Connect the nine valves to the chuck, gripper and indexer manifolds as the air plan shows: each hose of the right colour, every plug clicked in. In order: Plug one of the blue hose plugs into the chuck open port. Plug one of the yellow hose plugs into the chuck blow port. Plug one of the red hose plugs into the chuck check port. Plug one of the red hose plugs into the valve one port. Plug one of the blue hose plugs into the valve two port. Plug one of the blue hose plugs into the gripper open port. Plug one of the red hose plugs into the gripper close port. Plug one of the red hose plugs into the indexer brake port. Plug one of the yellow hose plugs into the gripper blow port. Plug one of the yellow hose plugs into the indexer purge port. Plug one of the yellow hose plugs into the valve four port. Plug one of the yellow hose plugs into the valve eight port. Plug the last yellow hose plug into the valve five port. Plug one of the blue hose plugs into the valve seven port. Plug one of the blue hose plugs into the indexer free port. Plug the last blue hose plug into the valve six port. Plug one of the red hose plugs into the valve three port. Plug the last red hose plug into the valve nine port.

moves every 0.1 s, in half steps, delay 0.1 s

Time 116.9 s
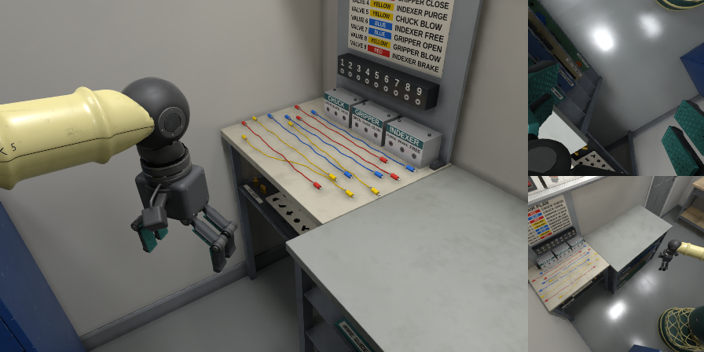C534 R466605360500600500408500539112e383534274

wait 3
Re501490502
Re501484504
R498502501e501480504
Re499478504
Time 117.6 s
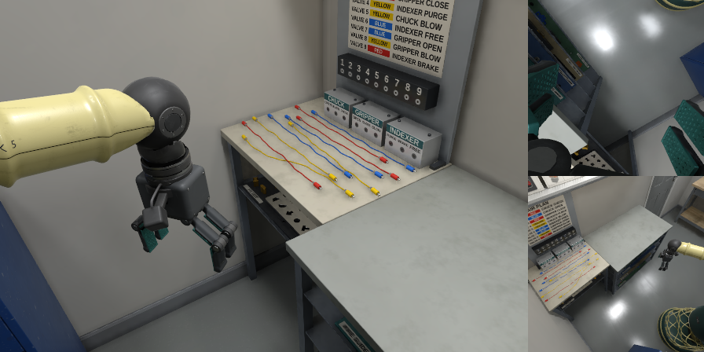C534 R466606360500600500408500539112e383531275

Re501474504
Re502470506
Re502466506
R500500500e502464508
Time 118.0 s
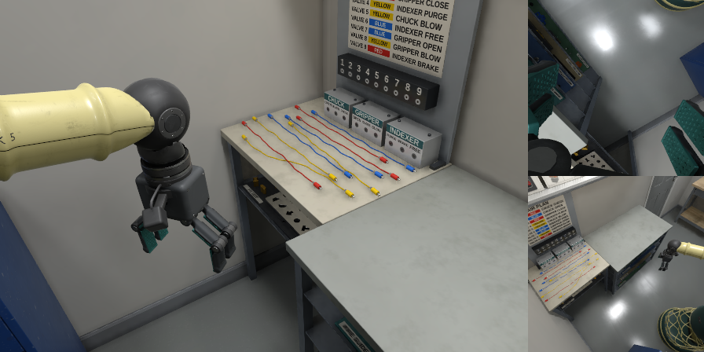C534 R466606361500600500408500539112e383526276

Re502462508
Re503462510
Re505462509
Re505462509
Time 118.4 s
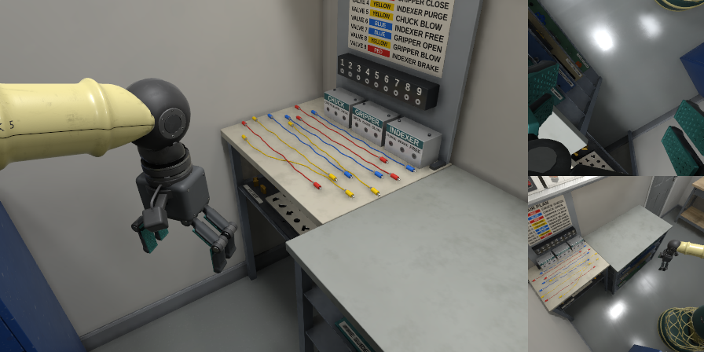C534 R466606360500600500408500539112e384518277

Re506462511
Re506462511
Re506462511
Re507462510
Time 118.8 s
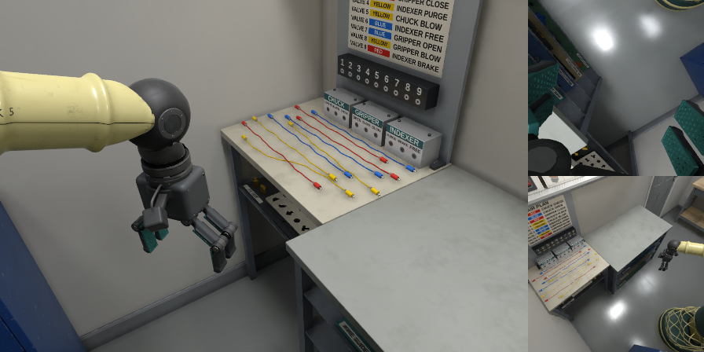C534 R466606361500600500408500539112e385510280

R500498500e507462510
Re508462512
Re509462514
Re509462514
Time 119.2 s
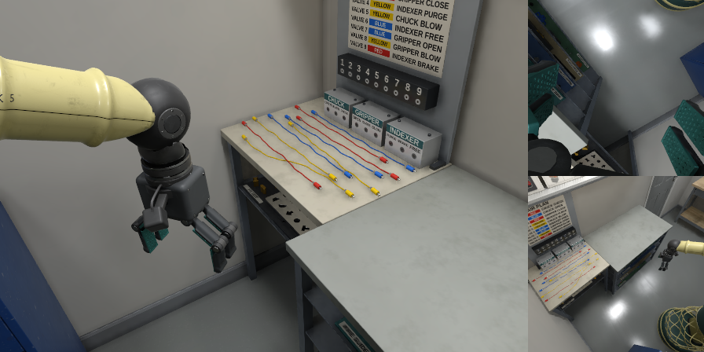C534 R466606360500600500408500539112e387500283

Re508468512
R500498500e507474508
Re504480507
Re504484505
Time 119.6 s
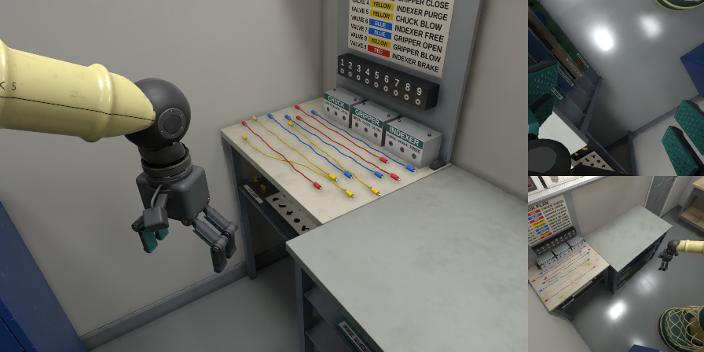C534 R466606360500600500408500539112e389494285

R498498501
Re501492502
hold
hold
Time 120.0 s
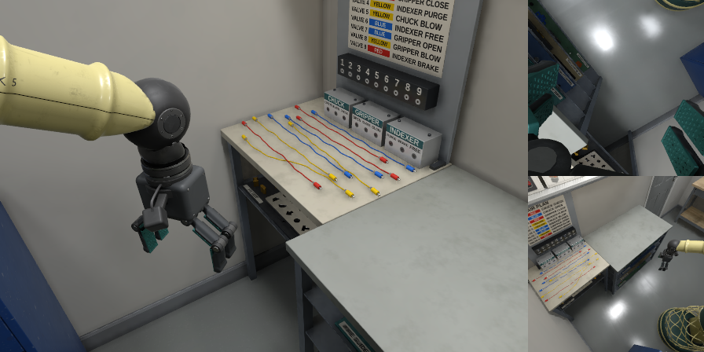C534 R466605360500600500408500539112e389492286

hold
hold
R511498488
R523498474
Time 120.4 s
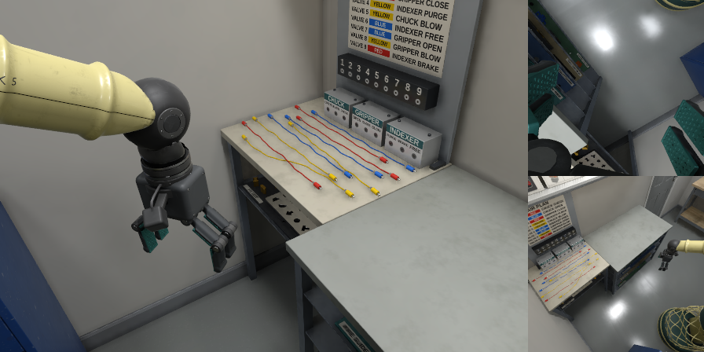C534 R467605360500600500408500539112e390492285

R542498453
R554498434
R558500420
R556500413
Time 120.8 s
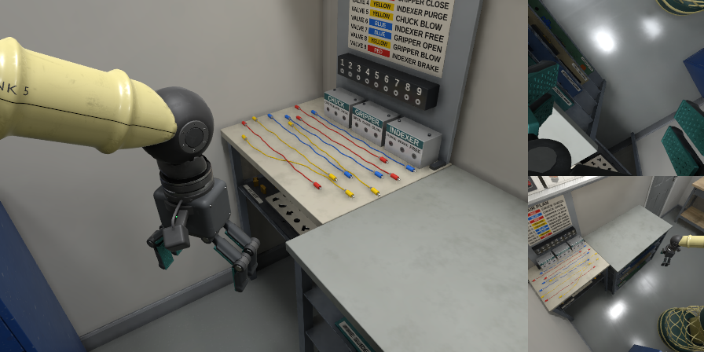C534 R478606347499600500408499539112e397490278

R551498410e524488457
R545498406e515488462
R541498405e491494484
R538500402e469502516
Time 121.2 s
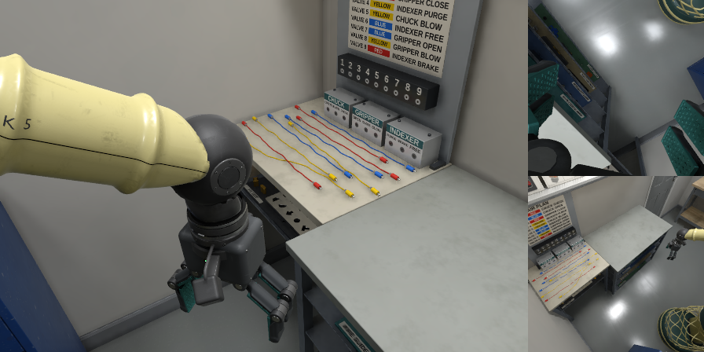C534 R488606326499600501408499539112e400488270

R534498403e460506534
R530498402e463508543
R526500399e469512548
R521500396e474514550
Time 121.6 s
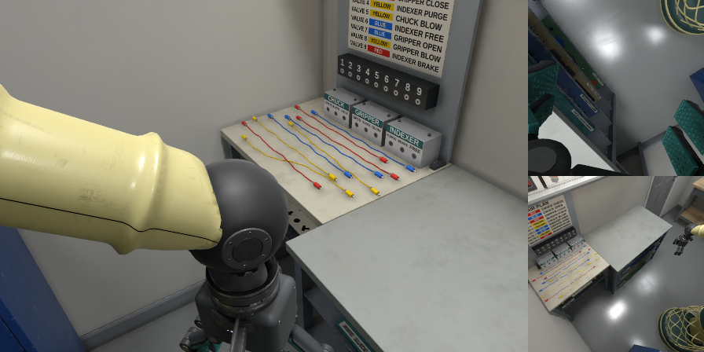C534 R494605308499600501408499539112e395488274

R519498402e482514550
R515498409e494512540
R511498429e498512532
R507500451e500508519
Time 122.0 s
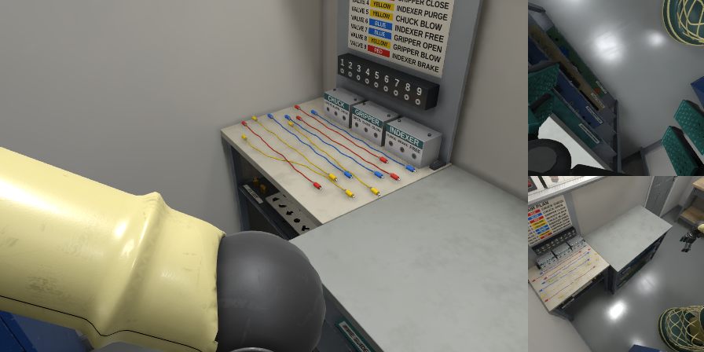C534 R498605287499600501408499539112e392491282

R501500479
hold
R498498501
hold
